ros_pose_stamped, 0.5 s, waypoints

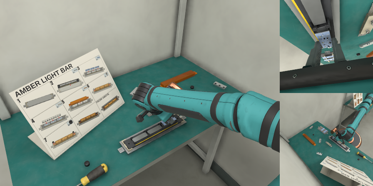R 482 -107 46, -4 -55 -83, 100 -8 0, 25. Camera 26 399 732, 62 -47 -63, -61 -79 -1
pose: {position: {x: 0.4818, y: -0.1069, z: 0.0457}, orientation: {x: 0.702, y: 0.651, z: -0.214, w: 0.197}}
gripper: {position: 0.0249}

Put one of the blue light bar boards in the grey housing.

pose: {position: {x: 0.4818, y: -0.1069, z: 0.0337}, orientation: {x: 0.702, y: 0.651, z: -0.214, w: 0.196}}
gripper: {position: 0.0000}
